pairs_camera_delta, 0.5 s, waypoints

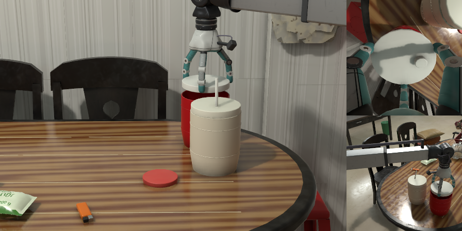R 92 -100 1649, 1 95 32, -95 10 -29, 129, tips 0 -74 147, 62 35 147, -63 35 147. Camera 630, 0 -95 -32

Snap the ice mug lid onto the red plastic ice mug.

position x=+0 y=+8 z=+3 grip=-15 thumb thumb_x=-1 thumb_y=+31 thumb_z=+2 index index_x=-38 index_y=-24 index_z=-1 middle middle_x=+40 middle_y=-25 middle_z=+0
